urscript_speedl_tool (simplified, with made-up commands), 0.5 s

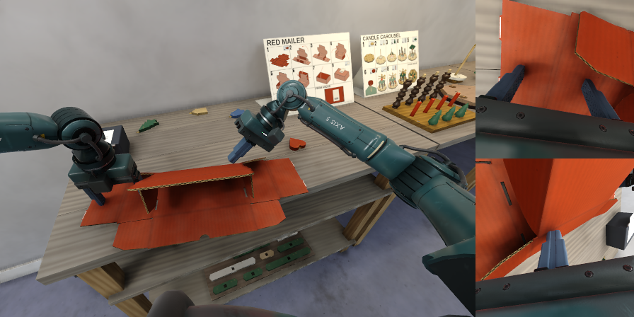R -13 341 414, -65 74 -14, -72 -67 -18, 0. L -287 394 326, -2 100 9, 98 0 19, 89. Base. Camera 409, 0 64 77, 100 0 0

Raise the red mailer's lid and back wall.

right: speedl(in_tool([-0.149, 0.038, -0.044, -0.14, -0.27, 0.22]), a=5)
right: rq_move(255)
left: speedl(in_tool([0.000, 0.000, 0.000, 0.00, 0.00, 0.00]), a=5)
left: rq_move(47)
set_base([0.000, 0.000, 0.000])
